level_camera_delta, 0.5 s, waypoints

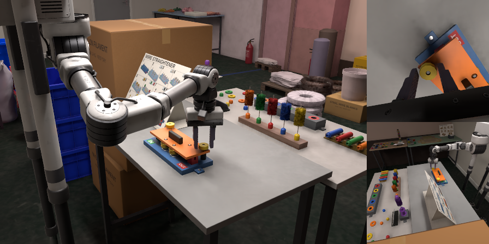R 66 478 979, 0 100 0, -100 0 -10, 39. Base. Camera 550, 0 38 93, 100 0 0

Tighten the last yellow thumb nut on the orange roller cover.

R500473500500500500500 B500500500
